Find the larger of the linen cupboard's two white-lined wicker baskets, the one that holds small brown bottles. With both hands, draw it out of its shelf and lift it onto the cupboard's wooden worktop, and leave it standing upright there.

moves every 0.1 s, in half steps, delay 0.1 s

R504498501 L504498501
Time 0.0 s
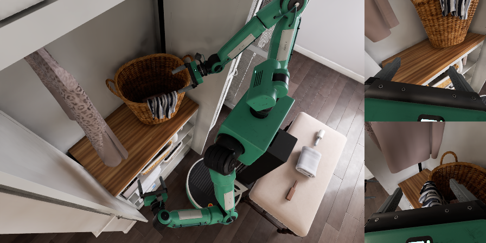C562 R505698411411540478472490596110e618611442 L471768306465525590589540524110e575792268

E492496
E472485
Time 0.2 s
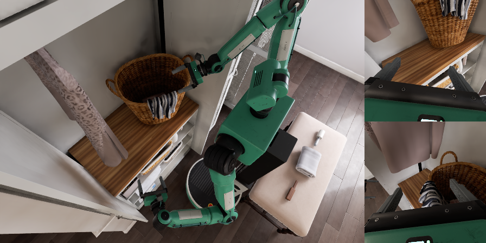C562 R505698411411540478472490596110e618611442 L471768306465525590589540524110e575792268

E442469
E411453
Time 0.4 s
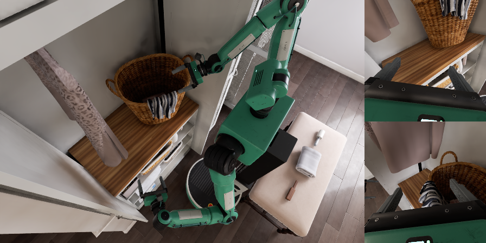C562 R505698411411540478472490596110e618611442 L471768306465525590589540524110e575792268

E383438
E362427
